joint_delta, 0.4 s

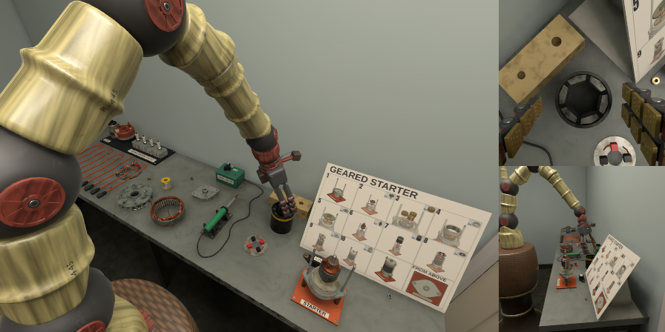R joints 5 10 30 101 -28 25 -119, 609 -100 132, 25 -22 -94, -65 -76 0, 96. Torso joints 201. Base. Camera 40 -297 710, 69 41 -60, 52 -85 2

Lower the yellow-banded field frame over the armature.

R502506507497490491509500 B500500500
